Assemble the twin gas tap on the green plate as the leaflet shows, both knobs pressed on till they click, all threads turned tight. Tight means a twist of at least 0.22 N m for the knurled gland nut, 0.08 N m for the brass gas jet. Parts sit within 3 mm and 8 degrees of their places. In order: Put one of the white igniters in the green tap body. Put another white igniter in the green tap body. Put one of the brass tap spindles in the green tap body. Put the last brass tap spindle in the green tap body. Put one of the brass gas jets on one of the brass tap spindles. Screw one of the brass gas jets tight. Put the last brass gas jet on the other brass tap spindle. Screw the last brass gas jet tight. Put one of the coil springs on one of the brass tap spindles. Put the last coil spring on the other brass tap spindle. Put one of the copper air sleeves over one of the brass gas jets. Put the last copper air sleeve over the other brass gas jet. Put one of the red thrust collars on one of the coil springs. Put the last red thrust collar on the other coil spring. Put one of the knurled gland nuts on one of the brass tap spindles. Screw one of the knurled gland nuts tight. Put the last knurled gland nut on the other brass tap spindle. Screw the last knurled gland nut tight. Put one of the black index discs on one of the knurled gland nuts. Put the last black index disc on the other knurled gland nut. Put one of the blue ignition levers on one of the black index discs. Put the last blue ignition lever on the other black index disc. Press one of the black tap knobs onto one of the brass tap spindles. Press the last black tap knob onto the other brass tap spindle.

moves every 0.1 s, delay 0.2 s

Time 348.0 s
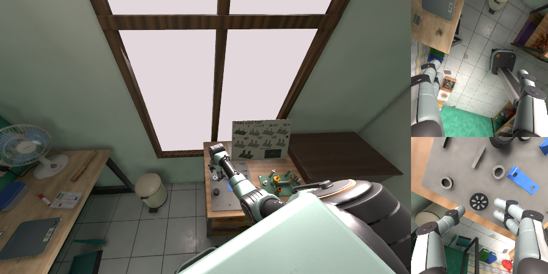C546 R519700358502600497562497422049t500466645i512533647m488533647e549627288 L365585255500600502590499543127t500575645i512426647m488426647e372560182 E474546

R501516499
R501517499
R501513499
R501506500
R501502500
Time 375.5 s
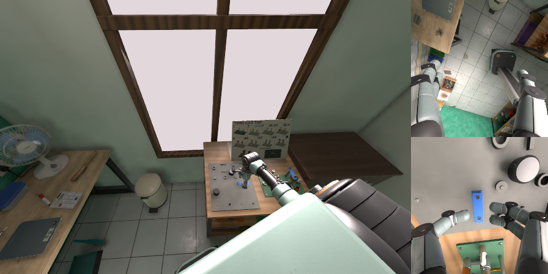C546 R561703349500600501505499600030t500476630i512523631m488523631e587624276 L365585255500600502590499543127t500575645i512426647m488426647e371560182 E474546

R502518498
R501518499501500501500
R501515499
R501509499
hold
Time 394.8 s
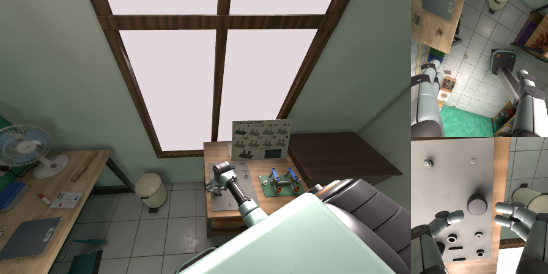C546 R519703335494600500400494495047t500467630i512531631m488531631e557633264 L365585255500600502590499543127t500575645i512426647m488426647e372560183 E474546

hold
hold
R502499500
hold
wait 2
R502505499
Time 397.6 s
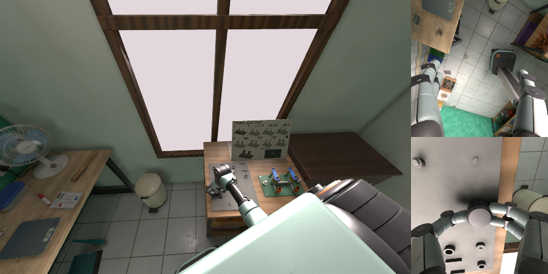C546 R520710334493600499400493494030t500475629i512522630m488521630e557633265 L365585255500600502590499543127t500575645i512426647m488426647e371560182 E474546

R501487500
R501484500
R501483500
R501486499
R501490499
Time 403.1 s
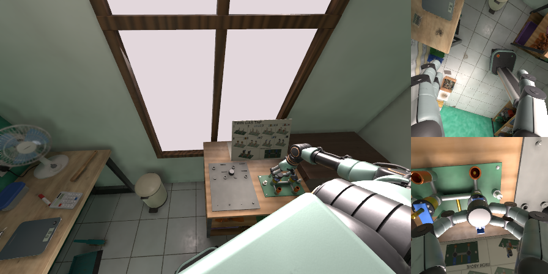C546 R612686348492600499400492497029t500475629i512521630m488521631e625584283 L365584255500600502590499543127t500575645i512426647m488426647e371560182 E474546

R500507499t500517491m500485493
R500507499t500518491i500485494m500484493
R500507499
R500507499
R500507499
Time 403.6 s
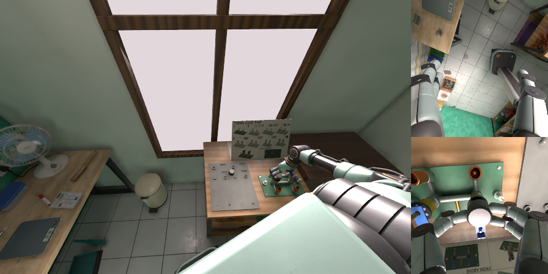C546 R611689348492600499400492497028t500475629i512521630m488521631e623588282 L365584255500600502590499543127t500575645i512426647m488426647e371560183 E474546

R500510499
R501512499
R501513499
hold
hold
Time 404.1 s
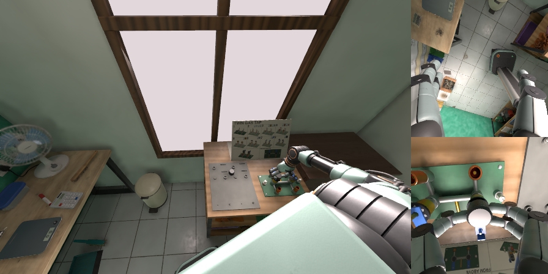C545 R612690350493600499400493496029t500475628i512521630m488521630e622591283 L365585255500600502590499543127t500575645i512426647m488426647e372561184 E474546

hold
R502506499
R501501499
R501498499
R501495499
R501494499
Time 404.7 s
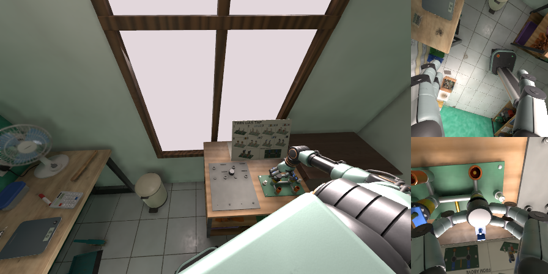C546 R612690349493600499400493497028t500475629i512521630m488521631e622589282 L365585255500600502590499543127t500575645i512426647m488426647e371561183 E474546

R500495499i500484492m500484491
hold
hold
R500497499t500513493i500488495m500487494
R500498499t500505498i500495499m500496498
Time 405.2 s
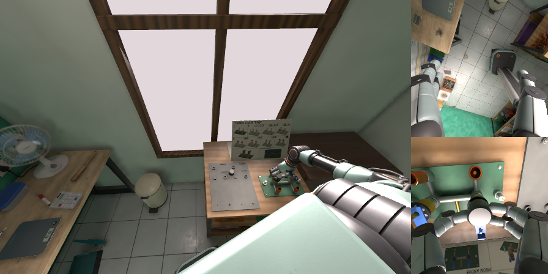C546 R611689348492600499400492497028t500476630i512522631m488521632e622588281 L365584255500600501590499543127t500575645i512426647m488426647e371560182 E474546

Rt500499500i500501500m500501500
R501496499
R501489499t500498500i500502500m500502500
R499481500t500497499i500502499m500503499
R494480502500498500500t500493499i500507499m500509499
R487485504500496500500t500493500i500508499m500509499
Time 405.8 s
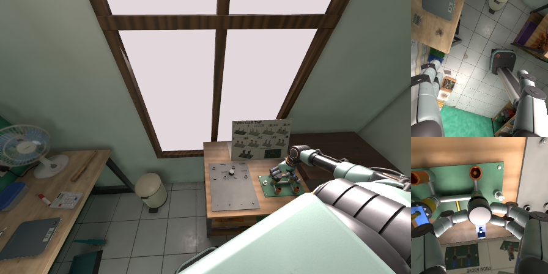C546 R612688348492600499400492497033t500474631i512524632m488523632e623586282 L365584255500600501590499543127t500575645i512426647m488426647e371560182 E474546

R473493509500494500500t500495500
R458501515500492500500i500503500m500503499
R450510518500491500500t500500499
R446516518501490500500
R443520516501490500500
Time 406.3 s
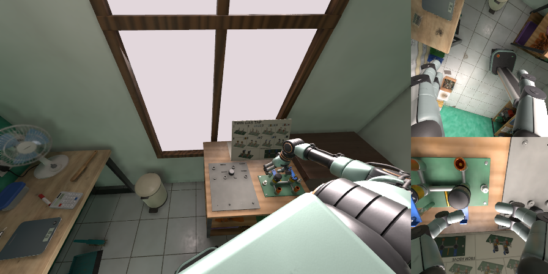C546 R600682353493600498401492488048t500467630i512531631m488532631e621590284 L364584255500600502590499543127t500575645i512426647m488426647e371560183 E474546

R445522515500490499500
R446524514500490499500
R447525512501490500500
R451523510501491500500m500499500
R455520509501493500500
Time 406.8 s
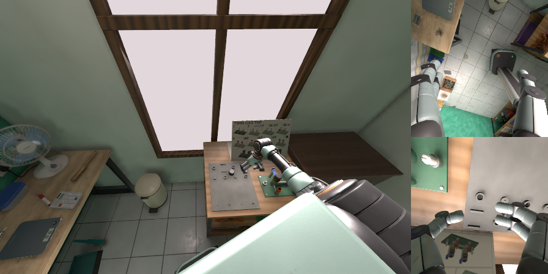C546 R567695363493600497406492467048t500467629i512532631m488532631e586619290 L365585255500600501590499543127t500575645i512426647m488426647e371560182 E474546

R465514508501495500500
R477508505501497500500
R489503502
hold
R501499499500500500500
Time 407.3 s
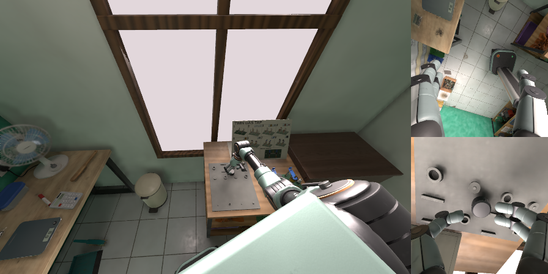C546 R549703367493600497410493458047t500467629i512532631m488531631e571623294 L365585255500600502590499543127t500575645i512426647m488426647e372560182 E474546

hold
R501501500
R501505500
R501509500
R501513500
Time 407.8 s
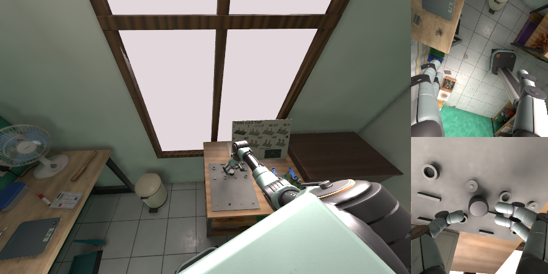C546 R548704367494600497410493458047t500467629i512532631m488531631e569623295 L365584255500600502590499543127t500575645i512426647m488426647e371560182 E474546

R501513500
R501510499
R501505500
hold
R501500499
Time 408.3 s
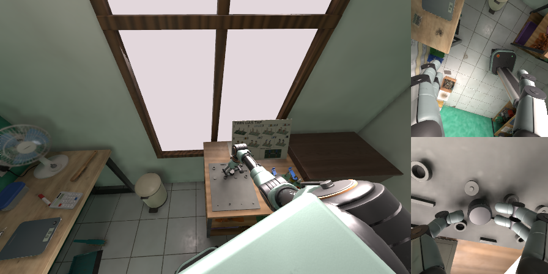C546 R548710368494600497410493458047t500467629i512532631m488531631e566622297 L365584255500600502590499543127t500575645i512426647m488426647e371560182 E474546

Rt500503500i500496500m500496500
Rt500504500i500495500m500495500
Ri500495500m500495500
R501499499500499500500t500506500i500495500m500495500
Ri500495500m500495500
Ri500495500m500495500
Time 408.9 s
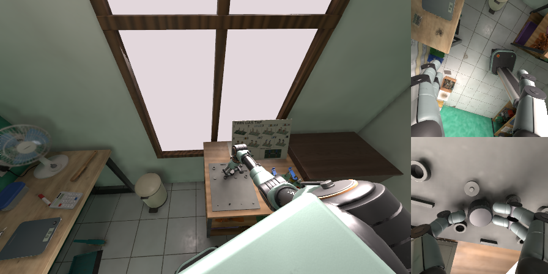C546 R548711368494600497410493458039t500471629i512527631m488527631e566622297 L365584255500600502590499543127t500575645i512426647m488426647e371560182 E474546

Rt500503500i500495500m500495500
Rt500498500i500495500m500500499
Rt500501499i500498499m500498499
Rt500504498i500497498m500496498
Rt500507497i500497497m500495498
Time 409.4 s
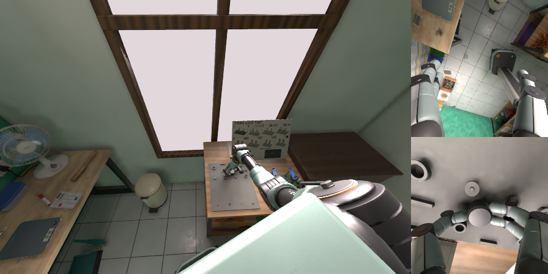C546 R548710368494600497410493457031t500474630i512522631m488523631e566622297 L365584255500600502590499543127t500575645i512426647m488426647e371560182 E474546

R501497500t500505499i500498499m500497499
R500494500t500506498i500496499m500495499
R500490499i500495499
R501486499
R501483499t500506498
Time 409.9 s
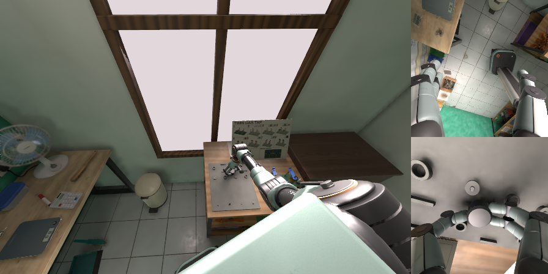C546 R548710368494600497410493457030t500475629i512522630m488522630e567622297 L365584255500600502590499543127t500575645i512426647m488426647e371560182 E474546

R501483499
R501486499i500495498m500494498
R501490500
R501495499t500507497i500494498
hold
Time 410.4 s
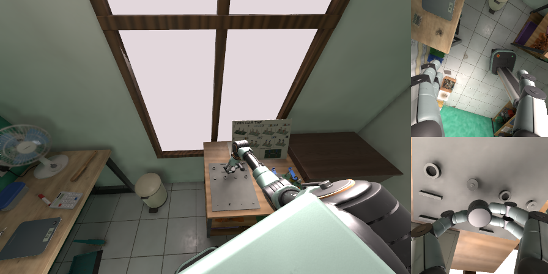C546 R548701368494600497410493457029t500475629i512521630m488521630e570623295 L365584255500600502590499543127t500575645i512426647m488426647e371560182 E474546

hold
hold
R508490500500502500500
R519480500500503500500t500508497
R534476498500504500500m500493498
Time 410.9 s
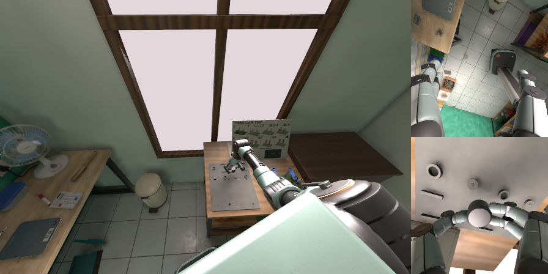C546 R548700368494600497410493457029t500475629i512521630m488521630e571623295 L365585255500600502590499543127t500575645i512426647m488426647e371560182 E474546

R547477497500506500500
R556478496500507500500i500494498m500493497
R557482496500506500500
R558484495500506499500
R558485493499507499500
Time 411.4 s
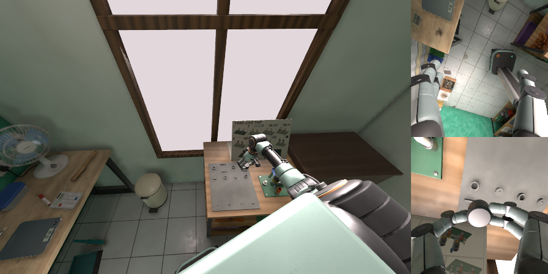C546 R574688367494600498406494468029t500475629i512521630m488521630e594614292 L365584255500600502590499543127t500575645i512426647m488426647e371560182 E474546

R557487492499508500500
R558489491500507500500
R560490490500507499500
R559491488500507499500
R557494486500507499500
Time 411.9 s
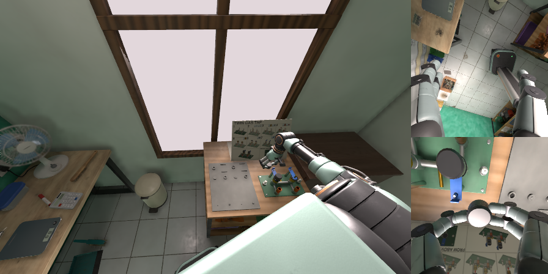C546 R606681362495600498402495481029t500475629i512521630m488521630e615596289 L365584255500600502590499543127t500575645i512426647m488426647e371560182 E474546

R558496483500507499500
R551499481500506499500
R543502480500504499500
R530505481500503500500
R519505484500502500500
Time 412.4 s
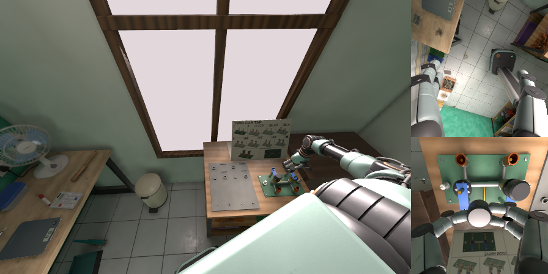C546 R634680354497600498400496492029t500475629i512521630m488521630e623582287 L364584255500600502590499543127t500575645i512426647m488426647e371560182 E474546

R509503491
hold
hold
hold
hold
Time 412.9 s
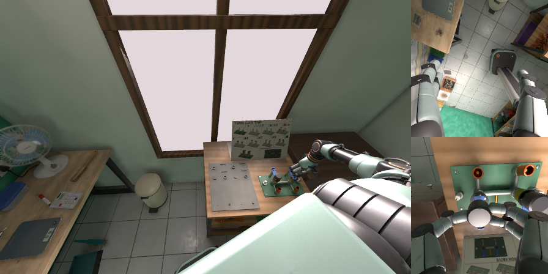C546 R639682350496600498400496494029t500475629i512521630m488521630e624581286 L364585255500600502590499543127t500575645i512426647m488426647e371561183 E474546

hold
R500499498500501500500
hold
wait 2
R499502499500499500500
R499505499
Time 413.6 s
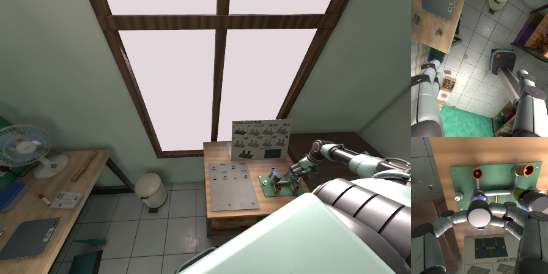C546 R639682350496600498400496495029t500475629i512521630m488521630e624581286 L364584255500600502590499543127t500575645i512426647m488426647e371560182 E474546

R500505499
R500504499500500499500
R500504499
R500504499
hold
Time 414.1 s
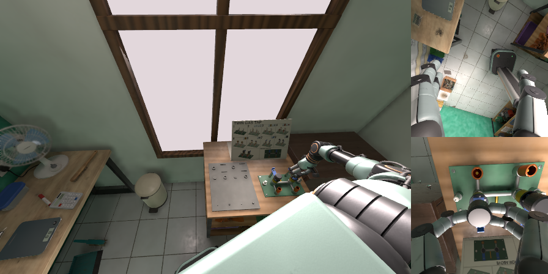C546 R639685350497600498400497494029t500475629i512521630m488521630e623585286 L364584255500600502590499543127t500575645i512426647m488426647e371560182 E474546

R500500499
hold
hold
R500502499t500510495i500493498m500491496
R500505499t500515492i500489496m500487494
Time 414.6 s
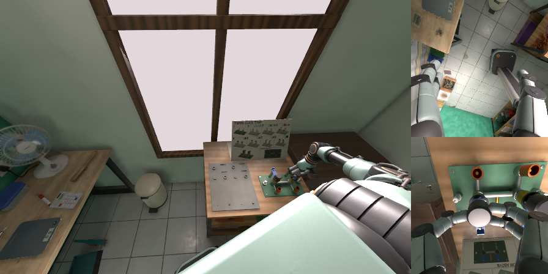C546 R639686350497600498400497494029t500475629i512521630m488521630e622586286 L364584255500600502590499543127t500575645i512426647m488426647e371560182 E474546

R500506499t500517490i500487495m500486492
R500507499t500518490i500486495m500484492
R501506499
R500506499
R500508499
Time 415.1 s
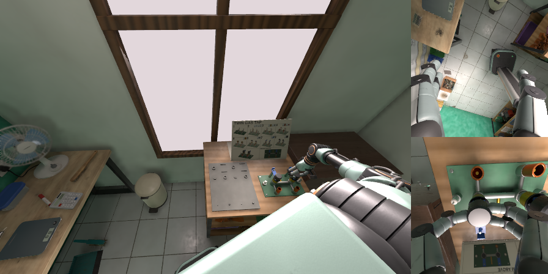C546 R639689350497600498400497494029t500475629i512521631m488521630e620590286 L365584255500600502590499543127t500575645i512426647m488426647e371560183 E474546

R500511499
R500513499
R500514499t500518492i500485494m500485494
hold
hold
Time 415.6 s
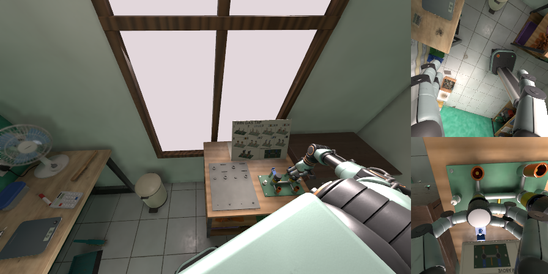C545 R640690351498600498400498494029t500475628i512521630m488521629e619593288 L365585255500600502590499543127t500575645i512426647m488426647e372561184 E474546

hold
hold
R501506499
R500502499
R500498499
R500495499
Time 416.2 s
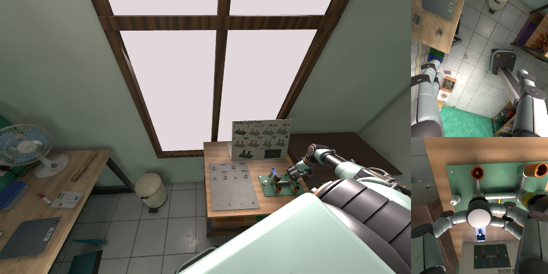C546 R640690351498600498400498494028t500475629i512521630m488520630e619592287 L365585255500600502590499543127t500575645i512426647m488426647e371561183 E474546

R500495499
Rt500518490i500484492m500485492
hold
hold
R500497499t500514493i500488494m500488494
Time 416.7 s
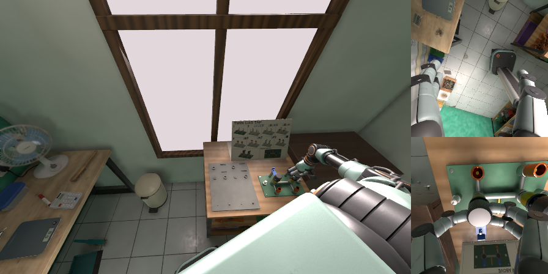C546 R639690350497600498400497494028t500476630i512521631m488520631e620590285 L364584255500600501590499543127t500575645i512426647m488426647e371560182 E474546

Rt500505498i500495498m500496498
R500498499t500499500i500501500m500501500
R500496499
R500485499t500498500i500502500m500502500
R499473501t500497500i500502500m500503500
R494465508501500499500t500493499i500508499m500509499
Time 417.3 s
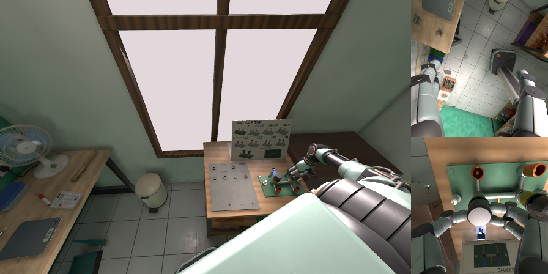C546 R639687350497600498400497494032t500473631i512523632m488523632e621588285 L364584255500600501590499543127t500575645i512426647m488426647e371560182 E474546

R487465514501501498500t500489504i500515507m500516507
R482475514501501498500t500487512i500518514m500519514
R482489510t500489513
R489496505m500506507
hold
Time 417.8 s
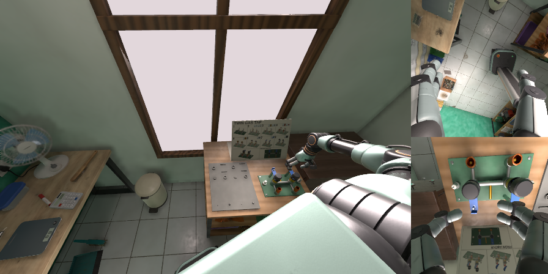C546 R633673356500600499400500495066t500459640i512542643m488542643e626573290 L365585255500600501590499543127t500575645i512426647m488426647e371561183 E474546

hold
hold
Rt500499500
Rt500499500
hold
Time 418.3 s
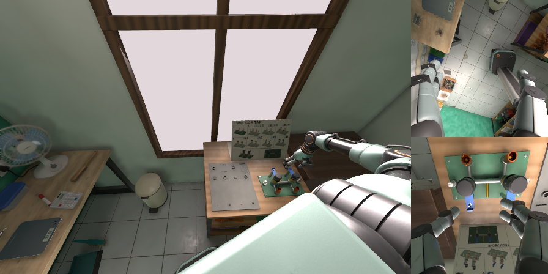C546 R631673357500600499400500495069t500457644i512543645m488543645e625573290 L364584255500600502590499543127t500575645i512426647m488426647e371560182 E474546

hold
hold
hold
R500499499
hold
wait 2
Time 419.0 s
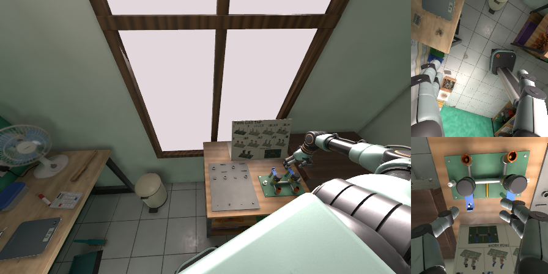C546 R631673357500600499400500495070t500456644i512543645m488543645e626573290 L365584255500600502590499543127t500575645i512426647m488426647e371560182 E474546

hold
hold
hold
hold
hold
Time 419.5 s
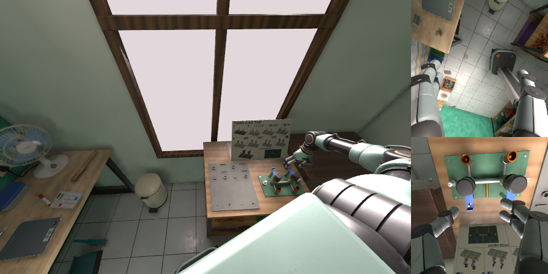C546 R632673357500600499400500495070t500456644i512543645m488543645e626573290 L365584255500600502590499543127t500575645i512426647m488426647e371560182 E474546

done
